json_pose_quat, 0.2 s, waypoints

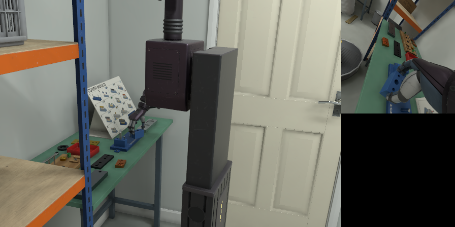R 376 -365 82, 0 0 -100, 36 93 0, 53, tips 13 6 104, 20 71 105, 6 71 105, -8 35 48, -18 34 44. Base. Camera -370 1015 663, 36 -88 -30, -92 -39 4
{"arm": {"position": [0.376, -0.365, 0.082], "rotation": [0.002, -0.185, -0.983, -0.001], "gripper": 0.053, "thumb": [0.013, 0.006, 0.104], "index": [0.020, 0.071, 0.105], "middle": [0.006, 0.071, 0.105], "ring": [-0.008, 0.035, 0.048], "little": [-0.018, 0.034, 0.044]}, "base": [0.000, 0.000, 0.000]}

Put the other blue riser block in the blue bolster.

{"arm": {"position": [0.393, -0.379, 0.092], "rotation": [-0.002, -0.257, -0.966, -0.003], "gripper": 0.038, "thumb": [0.014, 0.027, 0.102], "index": [0.020, 0.061, 0.105], "middle": [0.006, 0.060, 0.103], "ring": [-0.008, 0.035, 0.047]}}
